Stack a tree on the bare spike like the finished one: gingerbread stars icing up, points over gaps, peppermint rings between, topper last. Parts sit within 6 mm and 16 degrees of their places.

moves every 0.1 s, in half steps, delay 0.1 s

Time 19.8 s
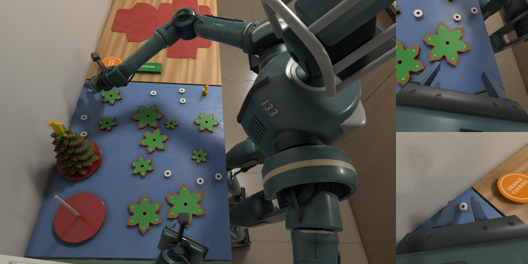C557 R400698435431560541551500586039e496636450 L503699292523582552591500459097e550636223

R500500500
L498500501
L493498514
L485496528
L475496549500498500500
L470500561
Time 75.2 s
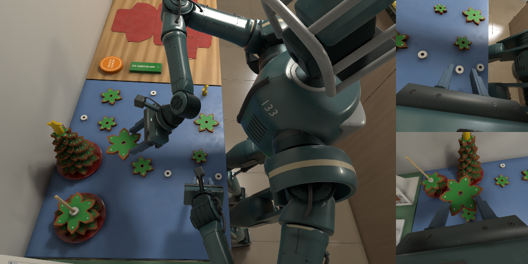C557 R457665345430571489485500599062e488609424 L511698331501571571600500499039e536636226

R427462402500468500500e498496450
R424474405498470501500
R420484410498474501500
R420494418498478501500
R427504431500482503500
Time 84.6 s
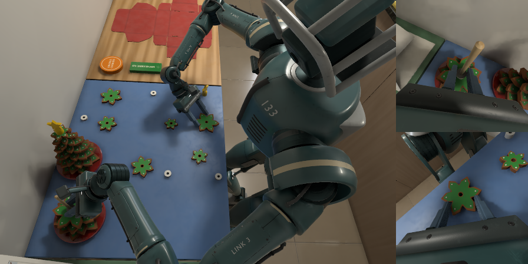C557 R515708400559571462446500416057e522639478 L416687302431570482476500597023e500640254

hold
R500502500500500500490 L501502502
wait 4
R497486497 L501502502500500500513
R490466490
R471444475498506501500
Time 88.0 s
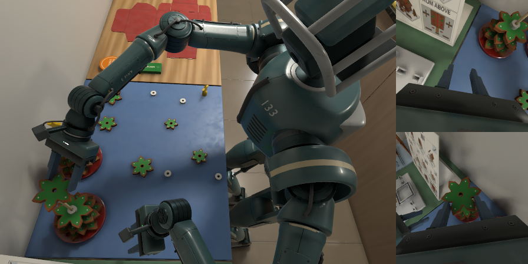C557 R422657310465570438413500549056e488612403 L462692282445582486476500597039e531635228

hold
hold
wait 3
R500502497
R499504493
R500504490
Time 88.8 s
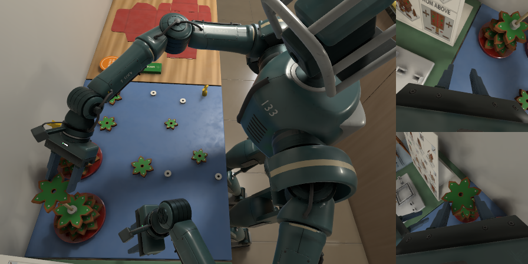C557 R422658310466571438413500549056e488613402 L462692282445582486476500597039e531635228

R501504492
R499512496
R499520498
R500528500
R502536499
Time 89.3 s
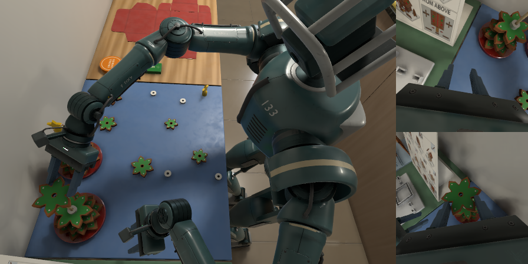C557 R422660308466571438413500549056e488615400 L462692282445582486476500597039e531635228

R500556500
R500574500
R500588500
R500588500
R501566502
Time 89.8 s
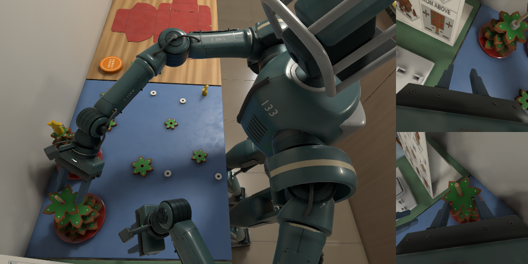C557 R422679308466571438413500549056e487626399 L462692282445582486476500597039e531635228

R503542500
R502522499
R500514500
R500506500
hold
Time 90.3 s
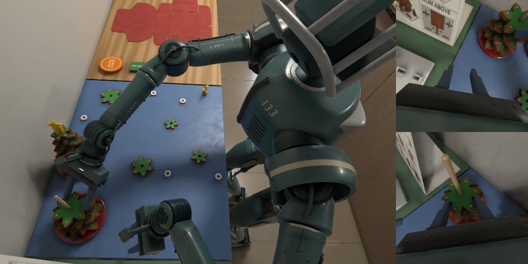C557 R422687308465570438413500549056e487630398 L462692282445582486476500597039e531635228

hold
R502502499500500500516
hold
R500500500
hold
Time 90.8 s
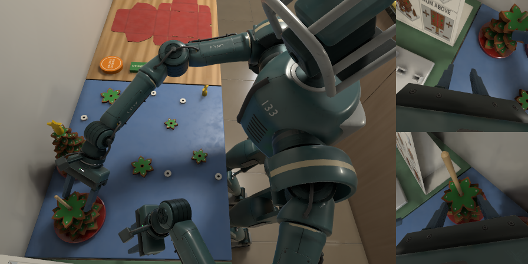C557 R422688308465570438413500549072e487631398 L462692282445582486476500597039e531635228

R504494507e496486508 L504502507
R510488518e493472524 L508502519
R519480536500504500500 L516504541
R533476556500510500500 L525506565e451512525
R538482562500514500500 L529508570
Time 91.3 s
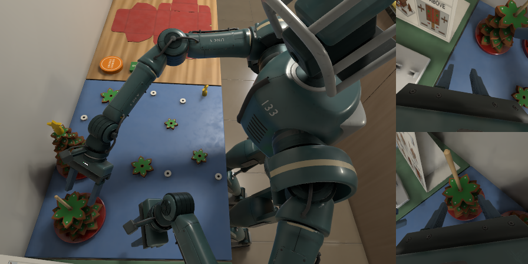C557 R426684315463570439415500552072e486620407 L465693291445582486476500597039e525637231

R531490553500516500500 L522504552
R522496539500516500500 L516506538
R518498534502514499500 L514504535501500502500
R519500536500514497500 L515504537
R521500537500516497500e503484529 L516504536
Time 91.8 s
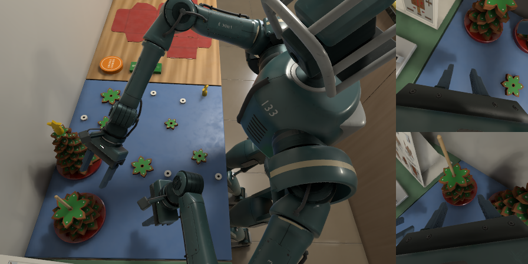C557 R432683326455571445422499562072e490601407 L469694301444582486476500597039e518640236

R523504553500524497500e493518576 L520506549
R526504585499540498500e494532606 L530508577
R529504611498554501497e501530605 L540510602502500499500e424540594
R527502623498562501500e507522587 L545512611e417522616
R519508627500566500500e511514566 L544512604e419496622
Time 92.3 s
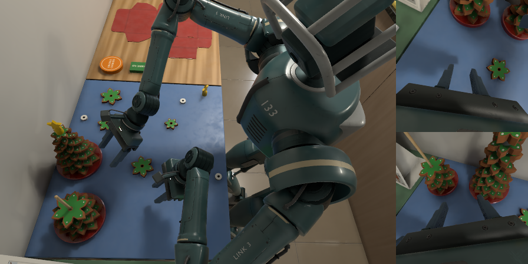C557 R439683347440571462447500585069e490604426 L477696320444582487476500597039e505648251

R512514630500570500500e510512549 L538510593e430476620
R503518632500572500500e509512539 L531508575e448468603
R496518633500570500500e508512532 L523506553e466470578
R487522632502570499500e507514528 L514504533e481478547
R479522632502568499500e505516522
